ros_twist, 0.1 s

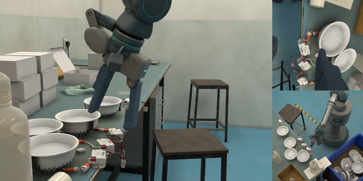R 684 -297 149, 25 -35 -90, 51 -74 43, 72. Camera 967 272 325, -55 -81 -21, -83 56 1

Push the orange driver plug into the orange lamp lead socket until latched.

twist: {linear: {x: 0.000, y: 0.003, z: -0.098}, angular: {x: 0.00, y: 0.00, z: 0.00}}
gripper: {position: 0.072}
